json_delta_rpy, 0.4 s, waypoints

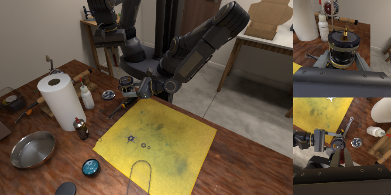R 451 78 243, -3 8 -100, 57 -82 -8, 11. L 413 99 73, 30 -89 -34, -95 -32 0, 69. Base. Camera 863 514 594, -60 -41 -69, -56 83 0

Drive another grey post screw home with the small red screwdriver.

{"right": {"position": {"x": -2.3, "y": 0.4, "z": 2.2}, "rotation": {"roll": 0.0, "pitch": -3.5, "yaw": 43.2}, "grip": 0.00}, "left": {"position": {"x": -0.2, "y": 0.4, "z": 0.4}, "rotation": {"roll": -0.2, "pitch": -0.1, "yaw": 0.1}, "grip": 0.54}}
